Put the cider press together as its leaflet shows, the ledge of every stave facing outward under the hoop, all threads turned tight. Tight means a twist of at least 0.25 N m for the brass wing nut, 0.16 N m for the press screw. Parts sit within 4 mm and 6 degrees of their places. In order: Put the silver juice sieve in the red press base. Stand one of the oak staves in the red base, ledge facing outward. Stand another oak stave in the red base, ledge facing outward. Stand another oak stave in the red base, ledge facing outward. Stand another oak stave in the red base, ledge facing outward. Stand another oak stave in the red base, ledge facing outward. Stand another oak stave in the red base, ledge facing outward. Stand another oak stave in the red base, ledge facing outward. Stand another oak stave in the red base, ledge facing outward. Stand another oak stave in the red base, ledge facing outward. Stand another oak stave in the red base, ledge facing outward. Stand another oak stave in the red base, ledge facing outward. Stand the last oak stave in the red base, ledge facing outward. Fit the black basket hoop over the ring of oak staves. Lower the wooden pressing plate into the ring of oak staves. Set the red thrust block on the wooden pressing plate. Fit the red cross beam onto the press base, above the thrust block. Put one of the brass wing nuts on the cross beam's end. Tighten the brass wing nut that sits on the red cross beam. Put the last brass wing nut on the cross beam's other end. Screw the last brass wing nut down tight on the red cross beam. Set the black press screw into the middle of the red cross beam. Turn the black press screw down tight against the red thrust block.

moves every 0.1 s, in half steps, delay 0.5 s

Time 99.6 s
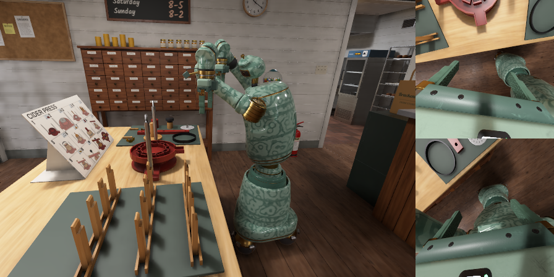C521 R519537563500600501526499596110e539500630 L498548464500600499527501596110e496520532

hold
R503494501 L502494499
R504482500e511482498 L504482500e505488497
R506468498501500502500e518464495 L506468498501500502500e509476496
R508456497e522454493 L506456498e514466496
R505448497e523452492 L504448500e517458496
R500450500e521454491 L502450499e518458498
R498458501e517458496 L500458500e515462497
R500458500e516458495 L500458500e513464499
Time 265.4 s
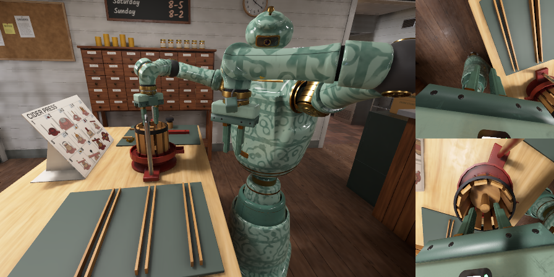C521 R438560460500600500571500570045e453505532 L517555373499600500411499545022e583500343

R463500545
R470500543
R483500540
R488506560
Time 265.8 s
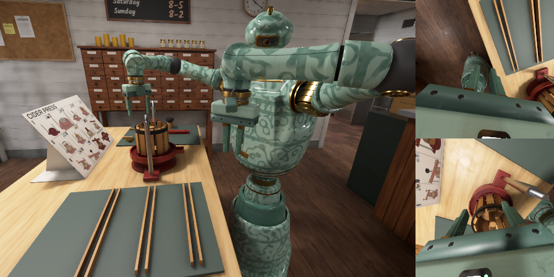C521 R422557473500600500571500570074e455505538 L517555373499600500411499545022e583500343

R490514587
R494522609
R498528620
R502530622
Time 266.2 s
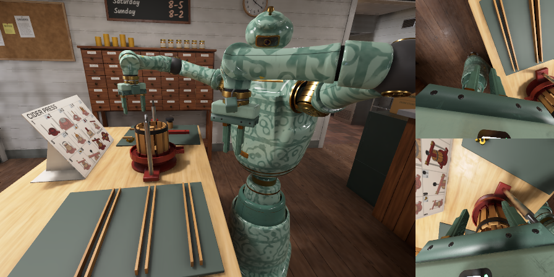C521 R415557482500600500571500570074e456505543 L517555373499600500411499545022e583500343

R502530622501500502500
R502532622
R501532623
R501532623
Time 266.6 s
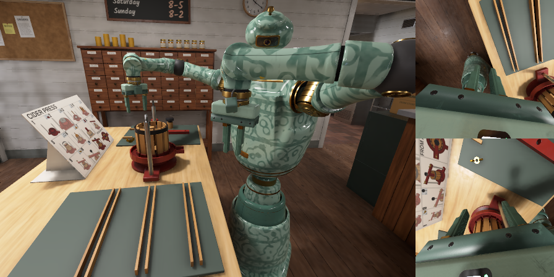C521 R413561502500600500571500570074e462510560 L517555373499600500411499545022e583500343

R501530623
R501530623
R501530623
R501532623
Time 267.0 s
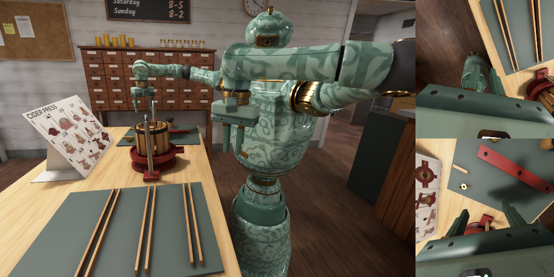C521 R414568529499600500571501570074e473518575 L517555373499600500411499545022e583500343

R501534616
R501544583
R499550546
R497534518
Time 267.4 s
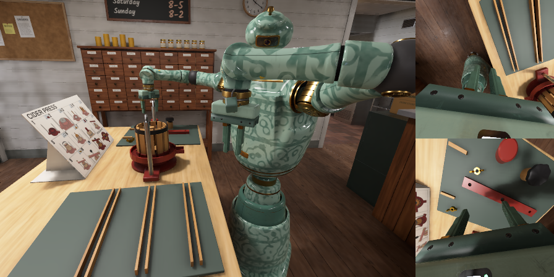C521 R414575556499600500571500570074e483526584 L517555373499600500411499545022e583500343

hold
hold
R503498501
hold
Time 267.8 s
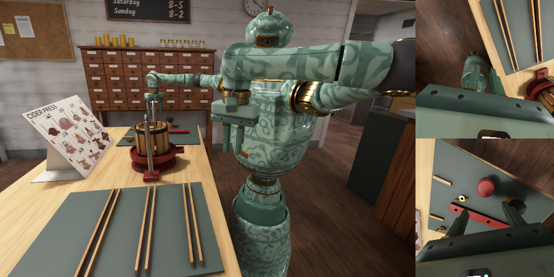C521 R414584577500600500571500570074e487528587 L517555373499600500411499545022e583500343

R498500504
R487508513
R478518521502500499500
R482532516
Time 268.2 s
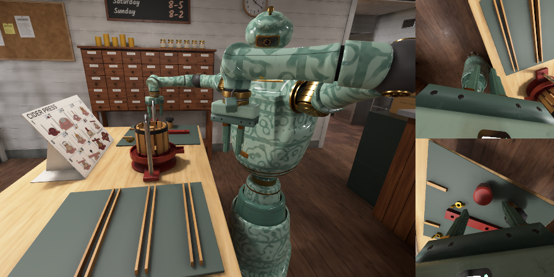C521 R414587579499600501571500570074e487528587 L517555373499600500411499545022e583500343

R494542506
R501542502
R501538502
R500522500
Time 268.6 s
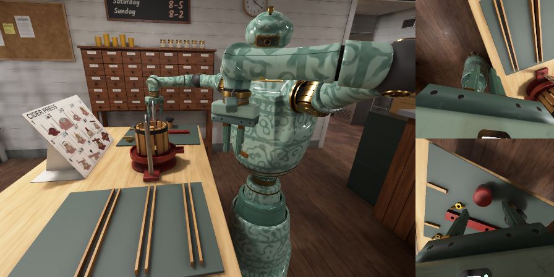C521 R412588581500600501571499570074e484527585 L517555373499600500411499545022e583500343

hold
hold
R500498500500500500460
R500500500500500500460
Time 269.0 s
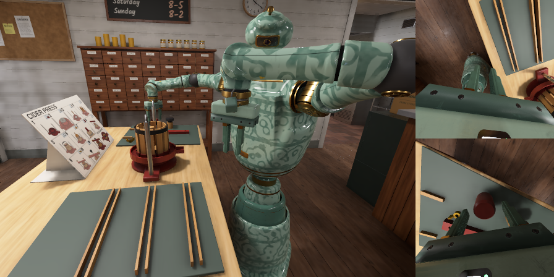C521 R411597582500600502571499570074e482527583 L517555373499600500411499545022e583500343

R500500500500500500460
R501500502500500500490
R501500502500500500490
R501500502500500500490
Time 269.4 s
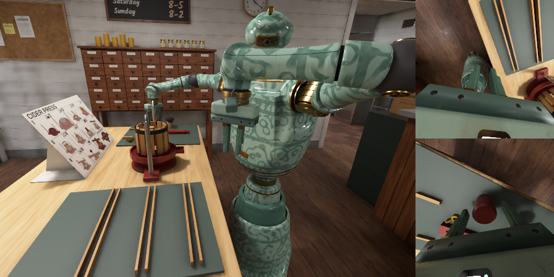C521 R411599582500600502571499570074e481527583 L517555373499600500411499545022e583500343

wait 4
R501464497
R501432487
R503424448
R504432410
R503440386
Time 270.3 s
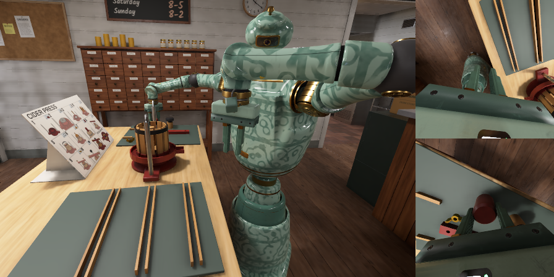C521 R411599582501600502571498570047e481527583 L517555373499600500411499545022e583500343

R504444381
R505446378497500499500
R505448378
R505448378
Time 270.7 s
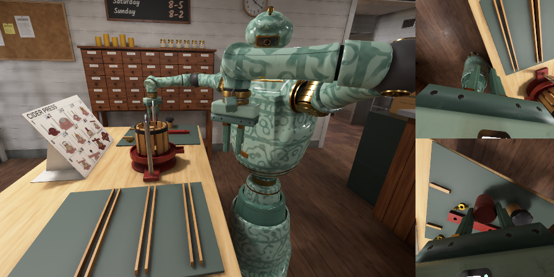C521 R411585572500600502571499570047e483526584 L517555373499600500411499545022e583500343

R505448378e458464453 Le498500501
R506448380e457460447
R506446380e458462442
R504448381e456464431
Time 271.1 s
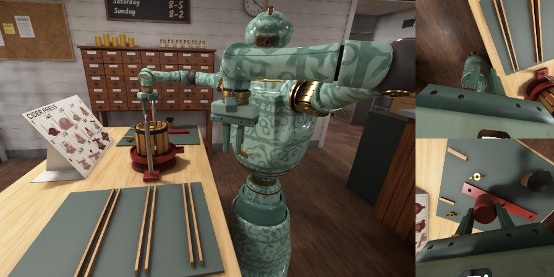C521 R412574546500600501572499570047e476522579 L517555373499600500411499545022e583500343

R504448381e460464426
R505450382e463466419
R506452384e467468415
R511464398e477476427
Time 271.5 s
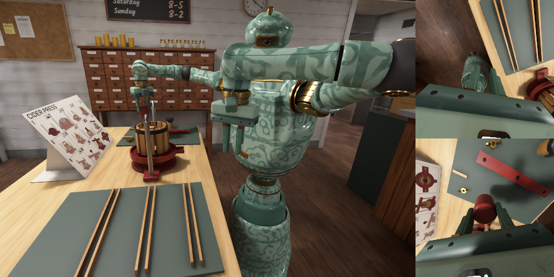C521 R412564519500600501572499570047e466514567 L517555373499600500411499545022e583500343

R516476418e485484443
R519488440e493488464
R521494455498500501500e497492476
R528496463e496498483
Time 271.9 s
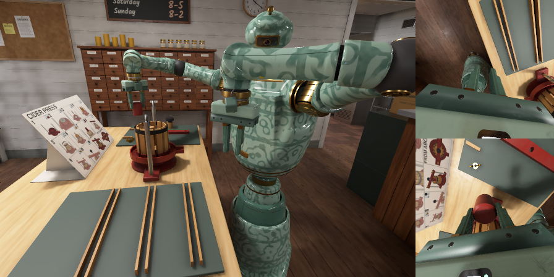C521 R413553493500600501572499570047e458507549 L517555373499600500411499545022e583500343

R533496462
R543496460
R553500457
R572498442
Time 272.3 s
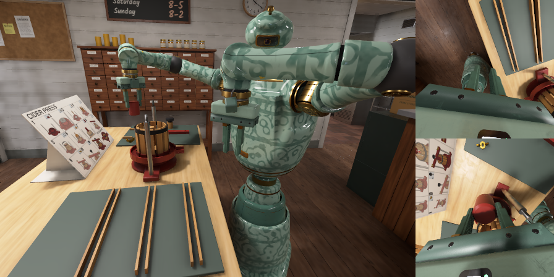C521 R417550479499600501572500570047e455504540 L517555373499600500411499545022e583500343

R585498433
R571510445
R547520465
R522516486
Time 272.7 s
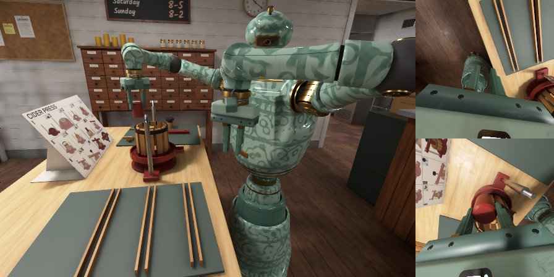C521 R426551469499600500572500570047e454504536 L517555373499600500411499545022e583500343

hold
hold
hold
hold
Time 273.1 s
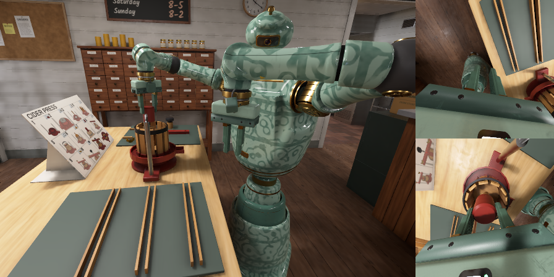C521 R440553457499600500572501570047e453505529 L517555373499600500411499545022e583500343

R498500501
R498504501
R501508502
R501508502
R500508500
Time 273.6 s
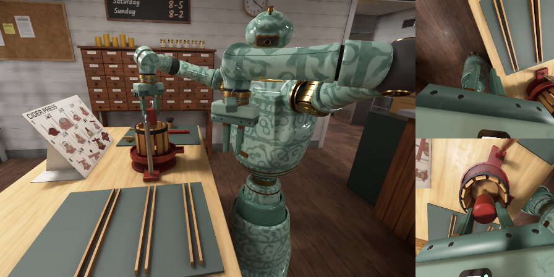C521 R441554457499600500572500570047e453505529 L517555373499600500411499545022e583500343

R500508500
R501508502
R501508502
R503508501
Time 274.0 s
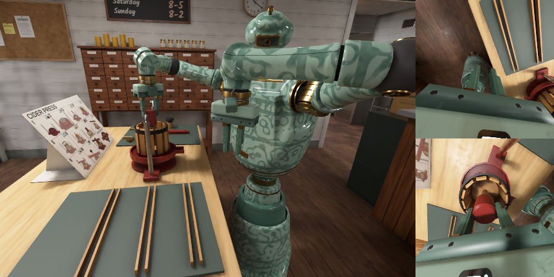C521 R441556457499600500572500570047e453506529 L517555373499600500411499545022e583500343

R502508499
R500510500
R501508502
R501506502
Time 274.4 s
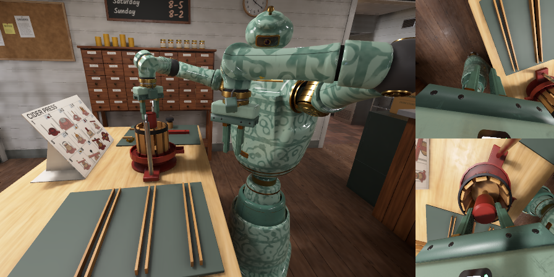C521 R441558457499600500572500570047e452508529 L517555373499600500411499545022e583500343

hold
hold
hold
R500500500500500500515
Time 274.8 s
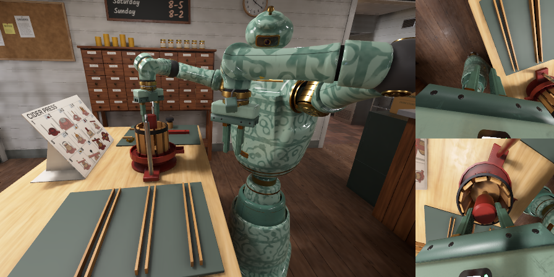C521 R441561457499600500572500570047e452509529 L517555373499600500411499545022e583500343

hold
hold
R501500502
R501482502
R501450502
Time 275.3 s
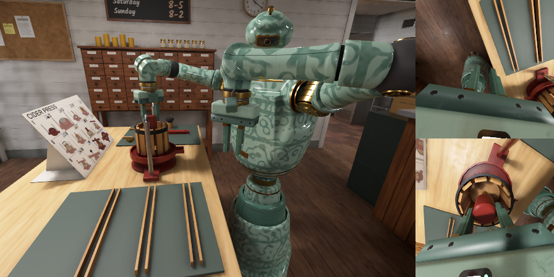C521 R441561457499600500572500570055e452509529 L517555373499600500411499545022e583500343

R500434519500510500500
R499438550500528500500
R495454584500544500500
R491480608500556500500
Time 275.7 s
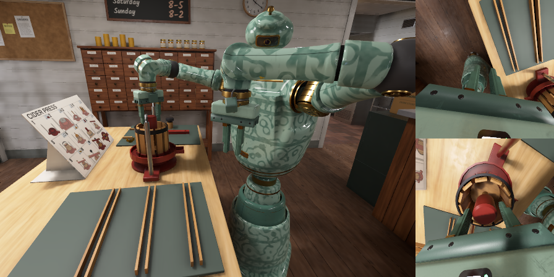C521 R441561457499600500571500570062e452508529 L517555373499600500411499545022e583500343

R490496621500562500500
R489500624502564499500
R491500622502566499500
R490502621502566499500
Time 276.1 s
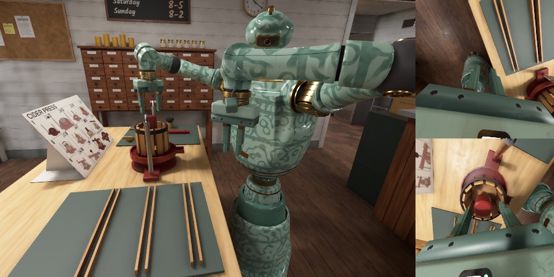C521 R440548464499600500581501559062e455503538 L517555373499600500411499545022e583500343

R490506621502566499500
R490512621502568499500
R489530616502568499500
R491552608502570499500
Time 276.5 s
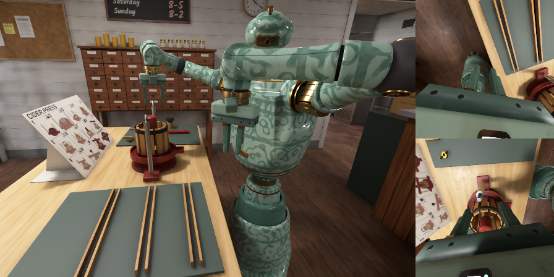C521 R438547491499600500599501516062e463508560 L517555373499600500411499545022e583500343

R492572595502572499500
R493588581502570499500
R492598572502566499500
R492600569503564501500
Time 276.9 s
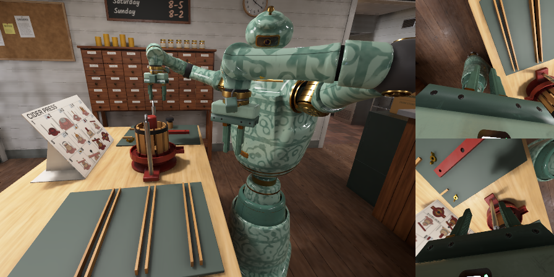C521 R435549517499600500594501465062e475517577 L517555373499600500411499545022e583500343

R496600567503564501500e540530522
R494602565503564501500e533530514
R493594552501550502500
R497578528501528502500
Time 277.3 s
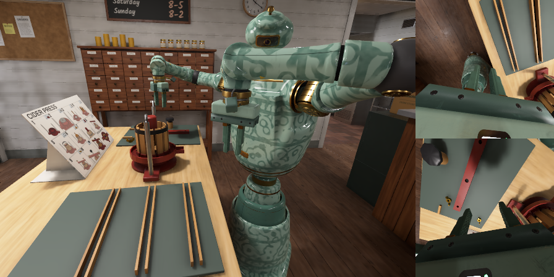C521 R433566536500600500563500422062e486526586 L517555373499600500411499545022e583500343

R501554513501512502500
R500522504
hold
hold
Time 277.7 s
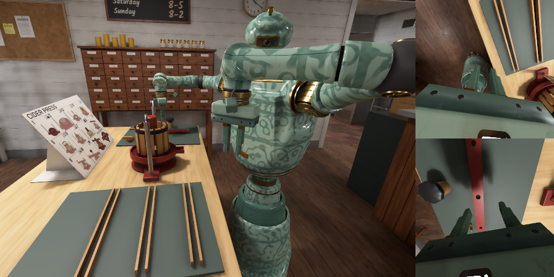C521 R432588551501600501521501402062e493532590 L517555373499600500411499545022e584500343

hold
R499522498
R498542497499500498500
R499546498
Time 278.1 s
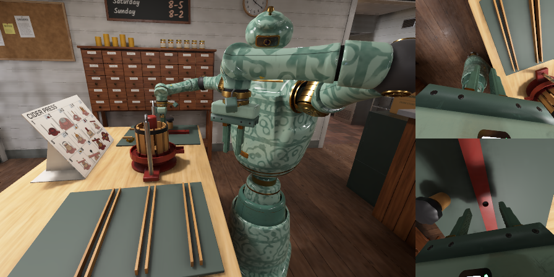C521 R432597553500600502512502401062e493532590 L517555373499600500411499545022e583500343

R500540500e485488495
R500522500
R502506499
hold
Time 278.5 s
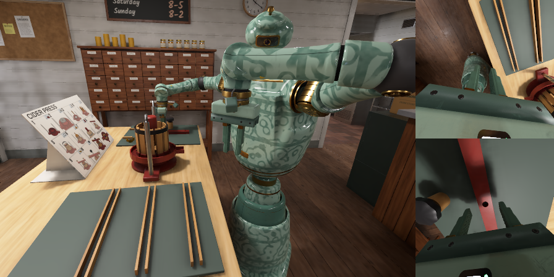C521 R432601553500600502512502401062e492532589 L517555373499600500411499545022e583500343

R501500502500500500460
R501500502500500500460
R500498500500500500460
R500498500500500500490
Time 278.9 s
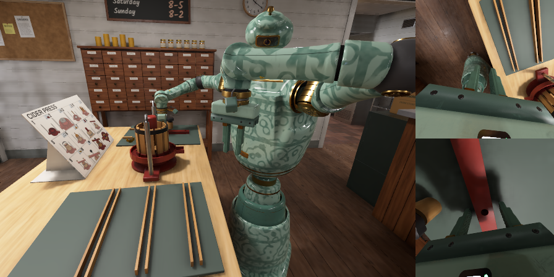C521 R432608553501600501512501401062e490530589 L517555373499600500411499545022e583500343

R500498500500500500490
R500498500500500500490
hold
hold
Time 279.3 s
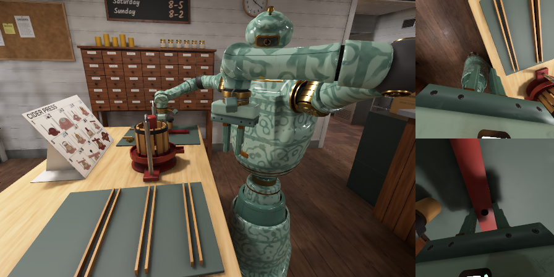C521 R432608553501600501512501401036e490530589 L517555373499600500411499545022e583500343

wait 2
R502464499
R501426494500504500500
R501396480500518500500
R501382464501532502500
R500378452499540503500
R501378450498544501500
R501376450500546500500
R501376447500546500500
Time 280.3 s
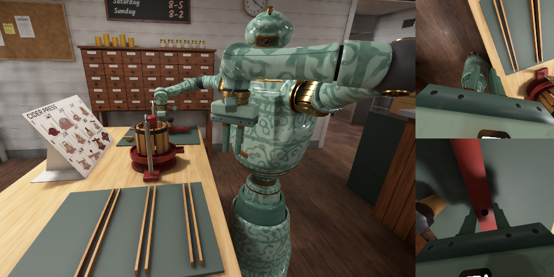C521 R432594551501600501506501400036e492530590 L517555373499600500411499545022e583500343

R501378442500546500500
R501384435498548501500
R501400416498552501500e445450445
R501424397500552500500e443442434
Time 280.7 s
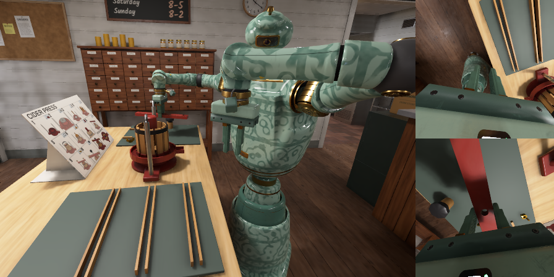C521 R432572542500600501477501403036e486526586 L517555373499600500411499545022e583500343

R499450384500548500500e441458426
R498474375498548501500e441478419
R499490370498546501500e443482408
R501494371498544501500e447490403
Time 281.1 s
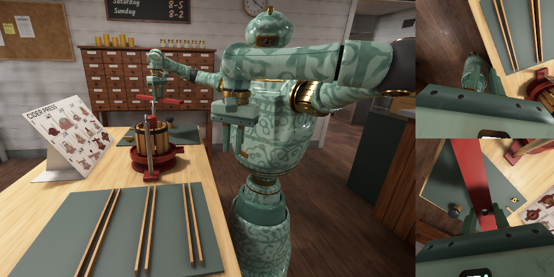C521 R431547529500600500442500418036e475517577 L517555373499600500411499545022e583500343

R501494371497544499500e457488399 Le498500501
R499498377497542499500e467486400
R500510407498530501500
R502520444498518501500
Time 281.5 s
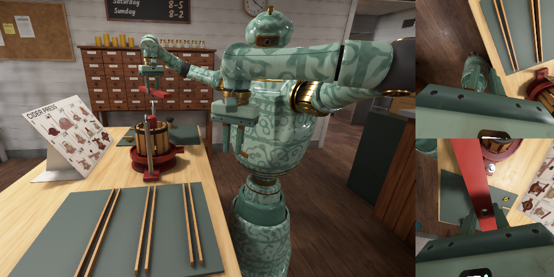C521 R430538503499600501415500447036e462510559 L517555373499600500411499545022e583500343

R501514476498508501500
hold
hold
hold
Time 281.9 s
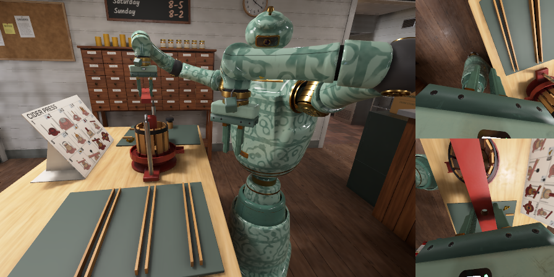C521 R430539476500600501403500477036e454509538 L517555373499600500411499545022e583500343

R516496485
R531498466500502500500
R538498456
R537498455
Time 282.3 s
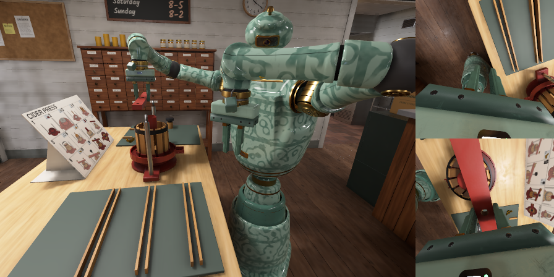C521 R430542470499600500401499483036e453510536 L517555373499600500411499545022e583500343

R535496461
R529496467500500500500
R519496481
hold
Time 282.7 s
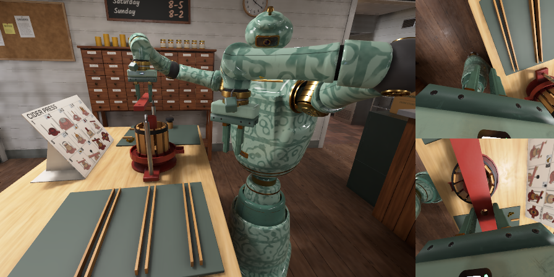C521 R435542464499600500401499484036e452511531 L517555373499600500411499545022e583500343

hold
R501496502
hold
R503498501
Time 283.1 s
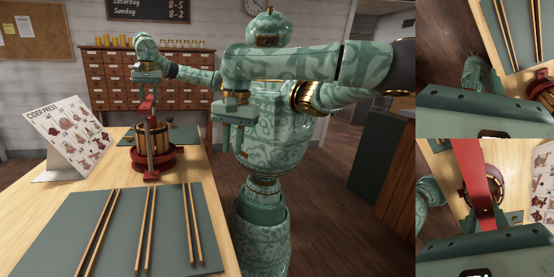C521 R441542457499600500401499484036e451511525 L517555373499600500411499545022e583500343

R501502502
R501506502
R501508502
R500506500
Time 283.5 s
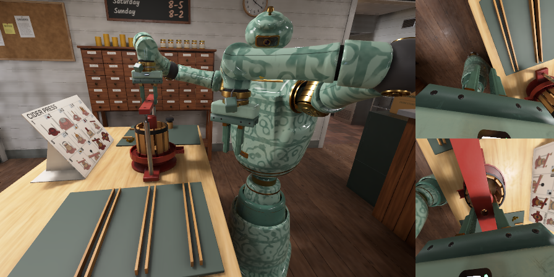C521 R441542457499600500401499484036e451511525 L517555373499600500411499545022e583500343

R502506499
R503506501
R501506502
R501506502
